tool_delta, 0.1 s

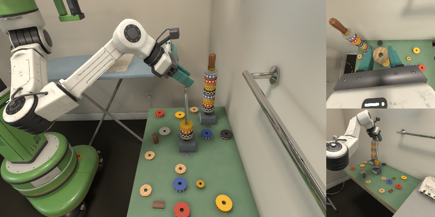R 53 293 525, 72 69 8, 11 0 -99, 43. Base. Camera 640, -6 62 78, 100 9 0

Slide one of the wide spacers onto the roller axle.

R486503513500500500490 B500500500
